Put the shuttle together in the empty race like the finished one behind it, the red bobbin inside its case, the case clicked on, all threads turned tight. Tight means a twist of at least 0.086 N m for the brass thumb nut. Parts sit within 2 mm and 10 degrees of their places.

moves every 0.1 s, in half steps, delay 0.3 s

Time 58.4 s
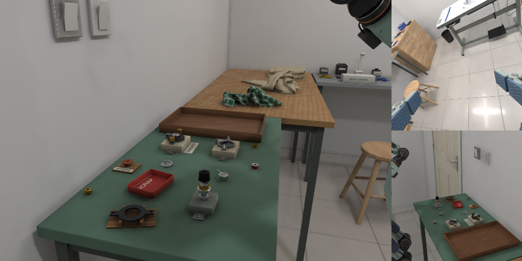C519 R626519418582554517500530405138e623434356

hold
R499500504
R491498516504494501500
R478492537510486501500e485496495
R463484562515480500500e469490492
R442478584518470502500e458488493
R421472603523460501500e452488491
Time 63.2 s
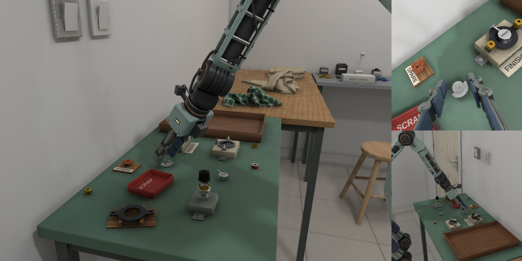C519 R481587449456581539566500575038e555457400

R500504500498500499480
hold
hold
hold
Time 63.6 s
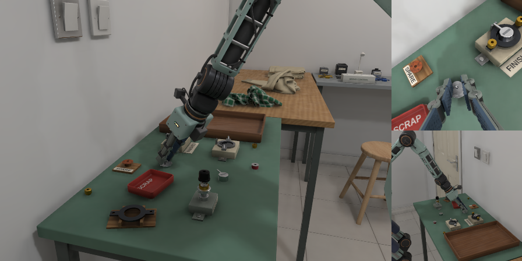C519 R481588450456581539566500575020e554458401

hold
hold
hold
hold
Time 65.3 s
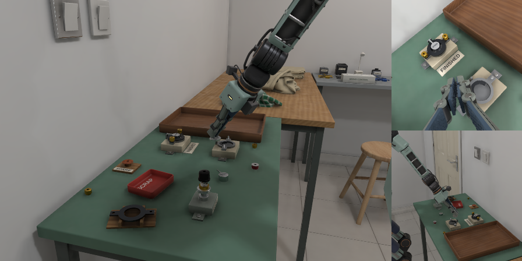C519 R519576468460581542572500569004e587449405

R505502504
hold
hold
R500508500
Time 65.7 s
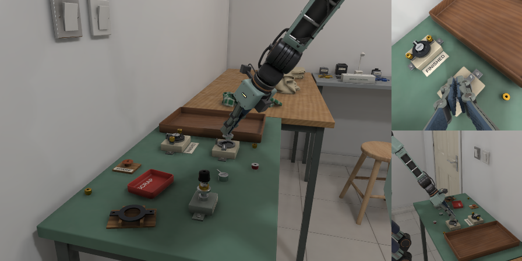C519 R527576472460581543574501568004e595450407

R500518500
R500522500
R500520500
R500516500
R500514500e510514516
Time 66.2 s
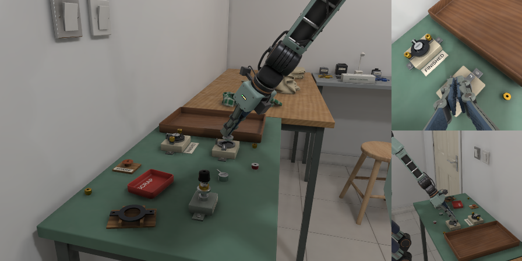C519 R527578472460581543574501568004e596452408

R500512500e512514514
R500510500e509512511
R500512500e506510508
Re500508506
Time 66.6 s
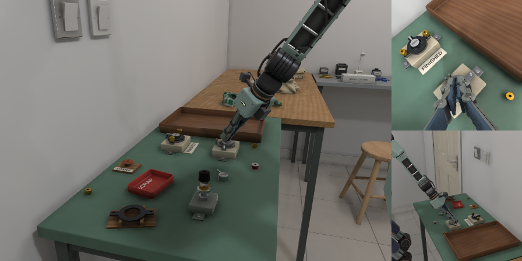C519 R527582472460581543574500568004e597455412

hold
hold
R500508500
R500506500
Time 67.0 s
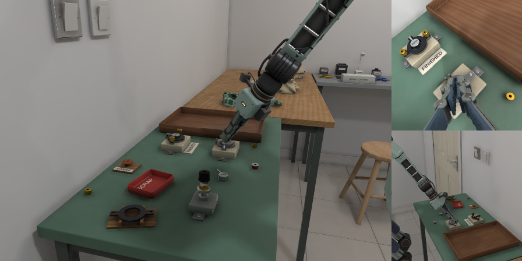C519 R527582472460581543574500568004e599456413

R501504498
hold
hold
hold
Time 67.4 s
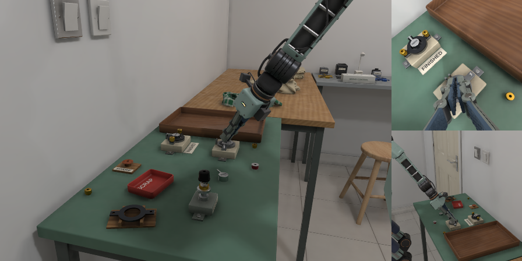C519 R527582472460581543574500568004e599456412

R503504499
hold
R502504501
hold
R499504502
hold
R497504501
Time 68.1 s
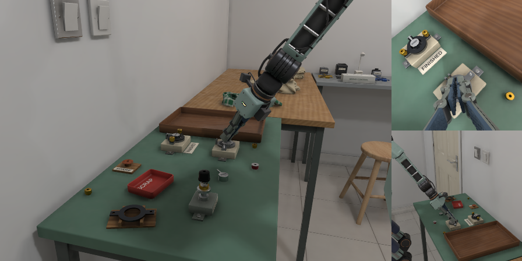C519 R527582472460581543574501568004e599455412

hold
R498504499
hold
R499504497
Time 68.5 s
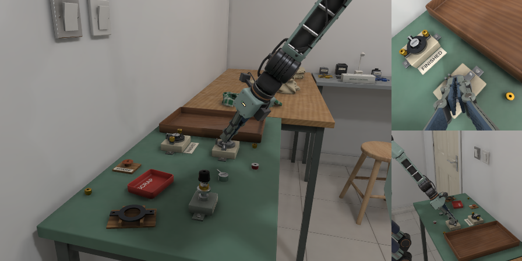C519 R527582472460581543574501568004e598455412

hold
R501504496
hold
R503504499
R502504501
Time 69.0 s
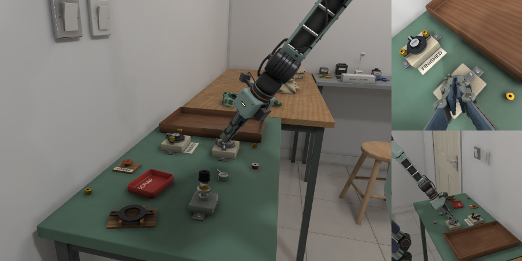C519 R527582472460581543574500568004e598455412

hold
R501504503
hold
R499504502
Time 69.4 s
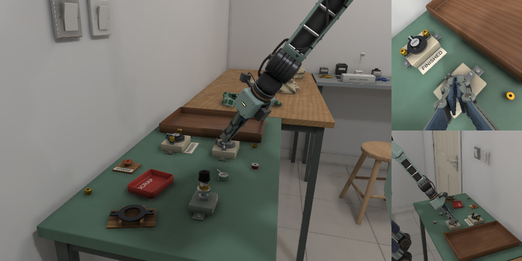C519 R527582472460581543574501568004e599456412

hold
hold
R500502500
R500506500
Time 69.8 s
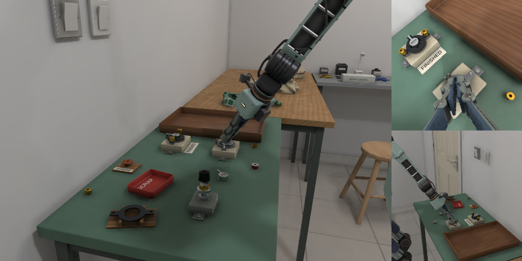C519 R527582472460581543574501568004e599456413

hold
hold
R500502500500500500510
R500502500500500500508
hold
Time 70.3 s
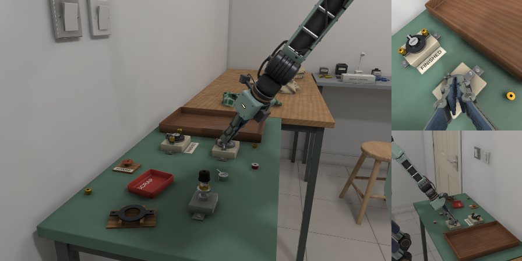C519 R527583472460581543574500568004e599456413

hold
R500500500500500500540
R500488500500500500540
R500472500500500500540
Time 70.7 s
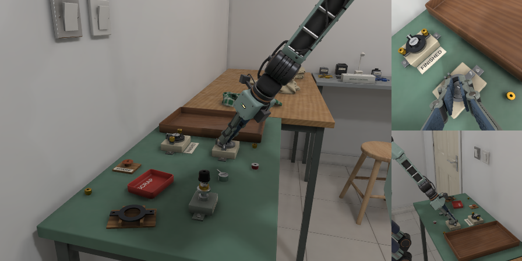C519 R527583472460581543574500568013e599456413

R500464500500500500534
R500468500
R499480502
hold
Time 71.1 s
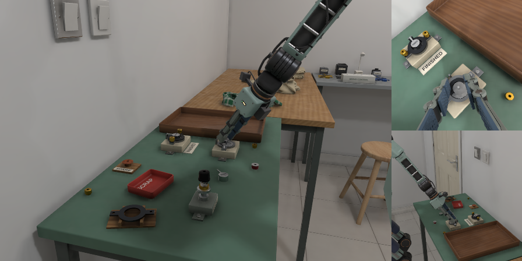C519 R527580472460581543574501568037e598454411

hold
hold
R509500486501500498490
R518502470499498497500
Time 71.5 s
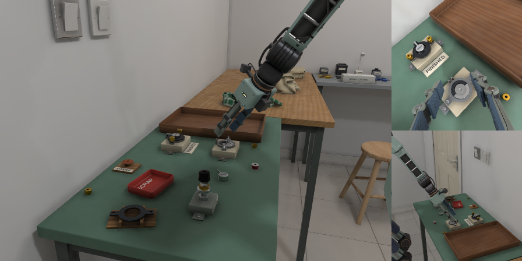C519 R527575472460581543574500568058e596450407

R532502453498494499500
R543506438498494499500
R548512427498492499500e574502492
R548518423499492497500e583514497
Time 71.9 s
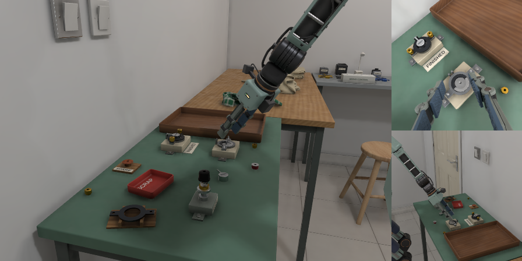C519 R530576468460582542573500569048e598449405

R546526429499492497500
R542526436498492499500e570526504
R530522453498494499500e558524504
R520514471e535518503
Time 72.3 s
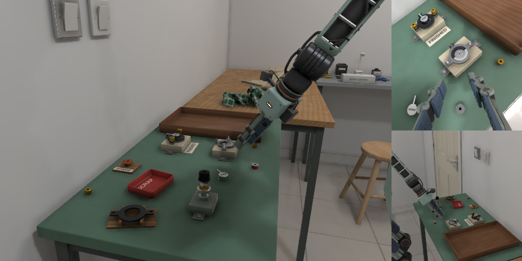C519 R540579451459583539569499572048e614450403

R509508486498498499500
R502504494
hold
R500500500
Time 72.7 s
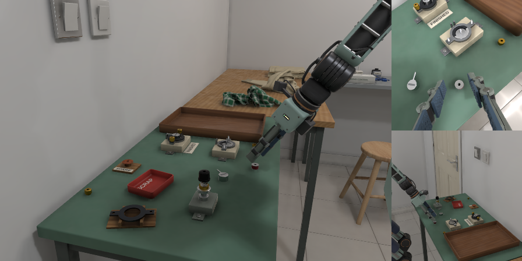C519 R546583442458583537566500575048e626455404

R499502502500500500483
R496514507
R493528515
R494530513
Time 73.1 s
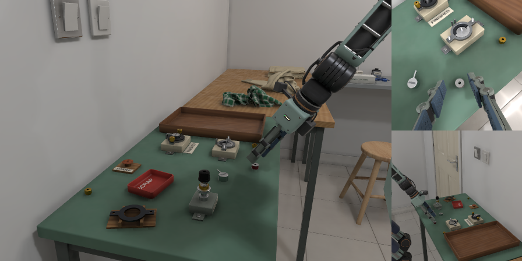C519 R546583442458583537566500575048e627455404

R496526507
R497516501
hold
hold
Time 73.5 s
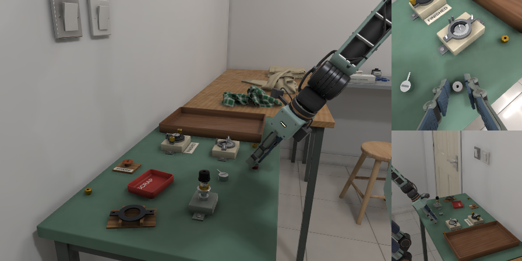C519 R545589444458583537566500575031e627461409

R502500501500500500483
hold
R500500500
hold
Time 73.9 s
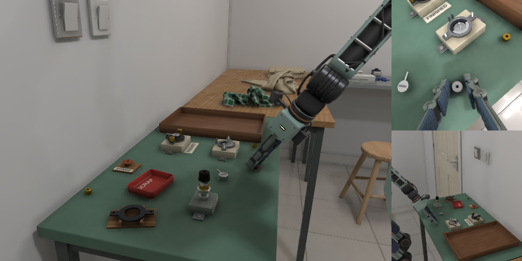C519 R545590444458583537566500575031e627463412

hold
hold
R497484503
R495466509
R483452528
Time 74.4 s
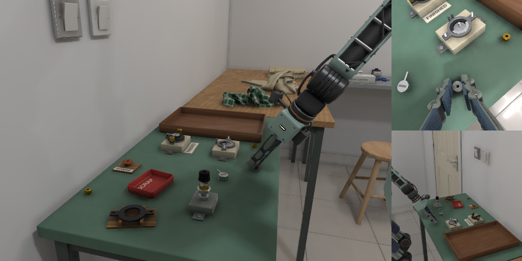C519 R545590444458583537566500575019e628463412

R470446549
R456456566
R448474576
R448490578
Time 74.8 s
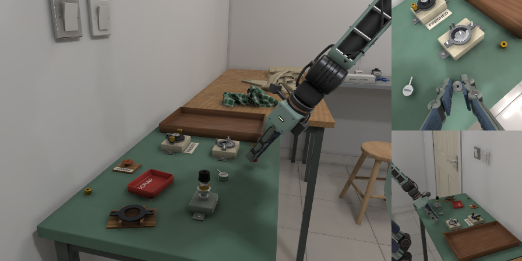C519 R543584447458583537566500575019e623456407

R453500575500498500500
R465508558
R476512536
R491508516
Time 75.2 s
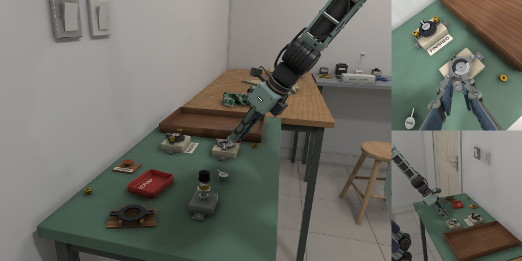C519 R533577463458583536566501575019e604449405

R499502504
hold
hold
R501504498
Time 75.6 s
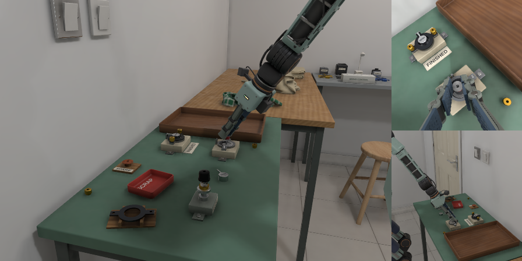C519 R527579472458583536565500576019e595452409

R499506497
R498510499
R500512500
R500512500
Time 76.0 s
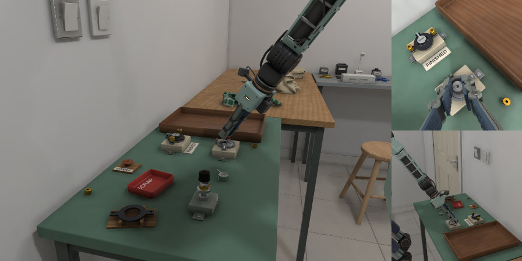C519 R527579472458583536565500576019e595452409

R500512500
R500512500
R500512500
hold
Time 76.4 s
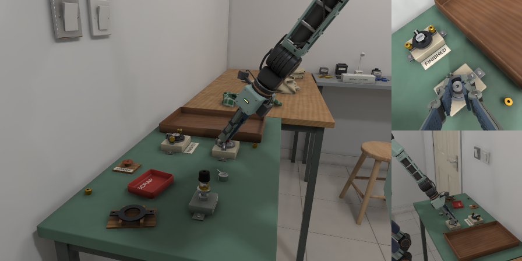C519 R527581472458583536565500576019e597454411

hold
R500506500498500499510
R500506500498500499508
hold
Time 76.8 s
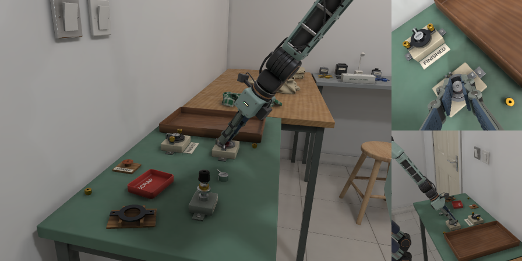C519 R527583472458583537565500576019e598456413

hold
hold
hold
R502504501500500500540
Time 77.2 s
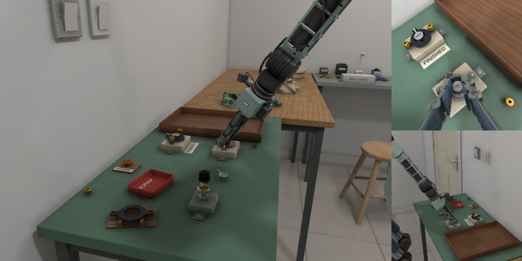C519 R527583472458583536565500576019e598456413

R502490501500500500540
R502474501500500500540
R498464499500500500540
R499466497500500500540
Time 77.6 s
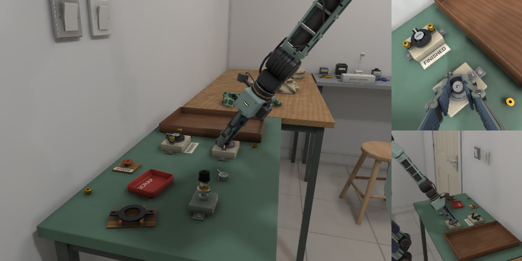C519 R527583472458583536565500576027e598456413

R500480500500500500540
R502492501500500500530
hold
hold
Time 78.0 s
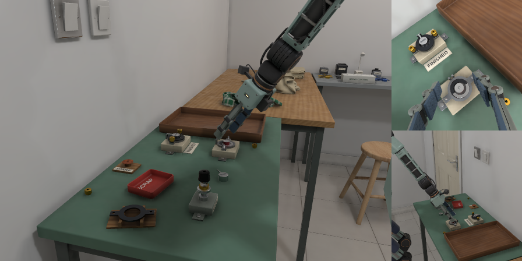C519 R527576472458583536565500576074e594450407

R490498486498504499500
R481496469498508499500
R466490447501514498500
R457486432499518497500
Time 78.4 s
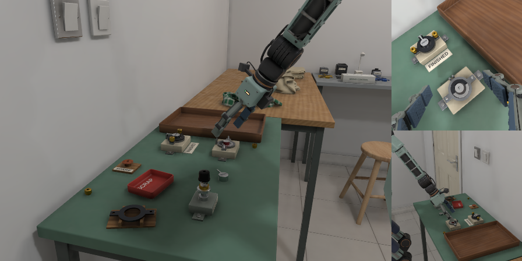C519 R527575472458583536565500576104e594449406

R448484418499520497500
R445486415499522497500
R446488413499522497500
R444490413499520497500
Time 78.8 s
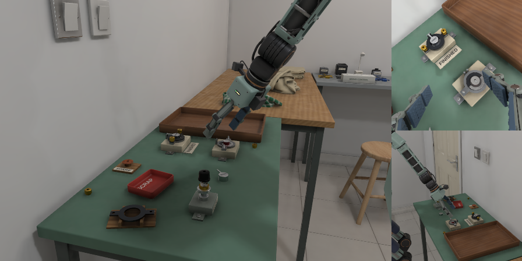C519 R520573461462584539572500569104e587445399

R445494411496522499500
R446498413496522499500
R444500413499522497500
R444502413499522497500e452514493
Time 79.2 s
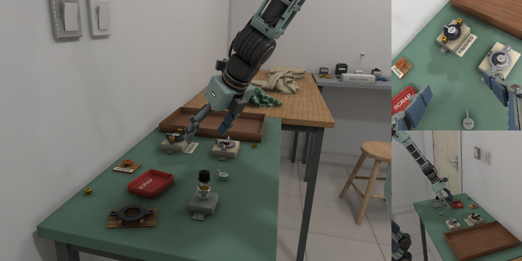C519 R507570443470584545583500556104e575441388

R443508410496522499500e446522497
R445514415496522499500e438526497
R445518415498520499500e430532495
R445522415498520499500e427538491
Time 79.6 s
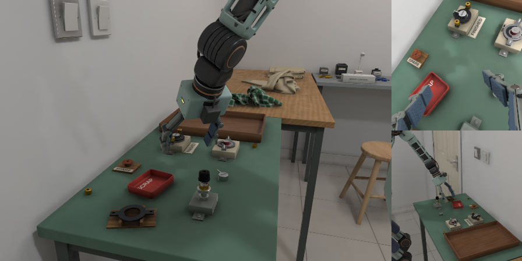C519 R495569423479585548591500541104e565442384

R447530418498520499500e424546488
R446534420498520499500e423552484
R450536425498520499500
R456536429497518501500
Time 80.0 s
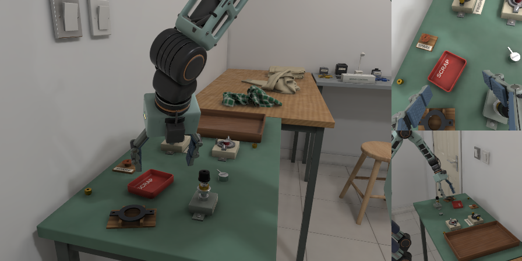C519 R482573405487586550597500525104e549449383

R465528447499514502500
R477518465500508500500
R488510484
hold
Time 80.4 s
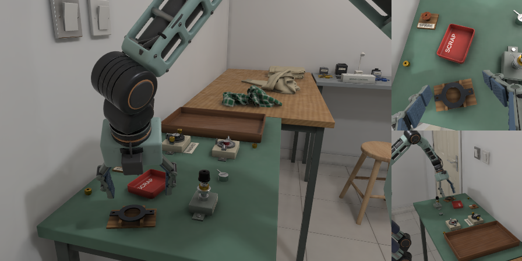C519 R471581388495587550600500510104e533461378

R500500500499500502500
hold
hold
R502508513500500500497
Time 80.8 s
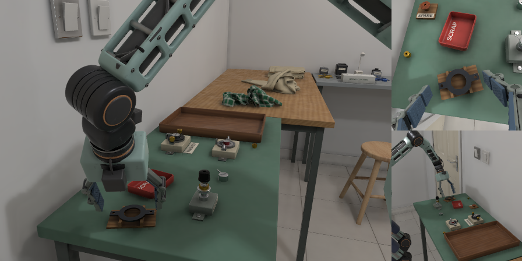C519 R468583383497586550600500506104e529465376

R503518522500502500500
R503524518498502499497
R501522509
R501514503
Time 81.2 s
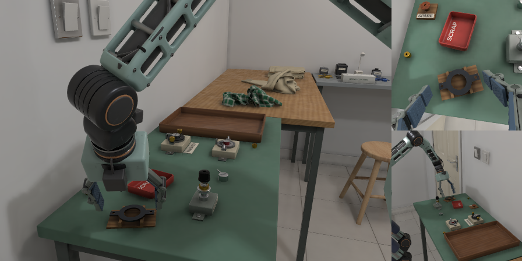C519 R468584384497586550600500505104e529465376

hold
R500500500
R500500500500500500482
hold
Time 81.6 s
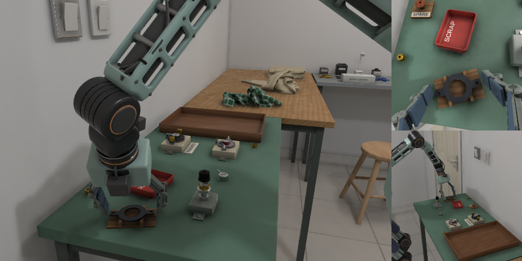C519 R468588387498587549600500505101e528467377

hold
hold
hold
hold
